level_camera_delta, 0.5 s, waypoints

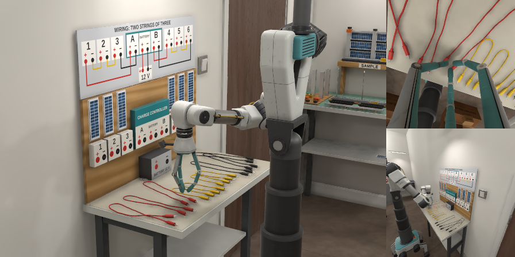R -28 777 1923, 0 100 -1, 61 0 79, 13, tips 0 -13 199, 11 6 200, -11 6 200. Base. Camera 1631, 0 27 96, 100 0 0

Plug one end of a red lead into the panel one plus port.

R490541496501523501500t500500501i500500500m500500500 B500500500
